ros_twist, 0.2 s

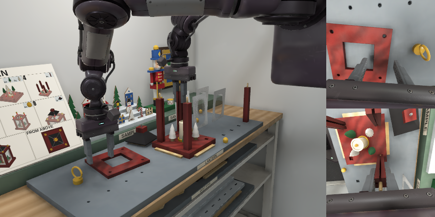R 505 -52 168, 0 0 -100, 100 1 0, 19. L 544 289 56, 0 0 -100, 15 99 0, 58. Base. Camera -83 719 391, 64 -73 -26, -76 -65 -3

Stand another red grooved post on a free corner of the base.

right_twist: {linear: {x: 0.000, y: 0.001, z: -0.028}, angular: {x: 0.00, y: 0.00, z: 0.00}}
right_gripper: {position: 0.000}
left_twist: {linear: {x: 0.000, y: 0.000, z: 0.000}, angular: {x: 0.00, y: 0.00, z: 0.00}}
left_gripper: {position: 0.058}
cmd_vel: {linear: {x: 0.000, y: 0.000}, angular: {z: 0.00}}
